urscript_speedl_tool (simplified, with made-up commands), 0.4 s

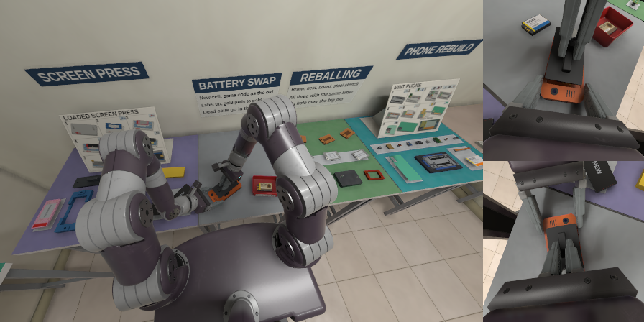R -81 670 343, -39 89 -25, -63 -6 77, 14. L -125 708 306, 59 64 49, 63 0 -77, 77. Base. Camera 731, 0 81 58, 100 0 0

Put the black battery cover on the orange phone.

right: speedl(in_tool([-0.012, -0.001, 0.022, 0.01, -0.01, 0.02]), a=5)
right: rq_move(255)
left: speedl(in_tool([0.000, 0.000, 0.000, 0.00, 0.00, 0.00]), a=5)
left: rq_move(73)
set_base([0.000, 0.000, 0.000])
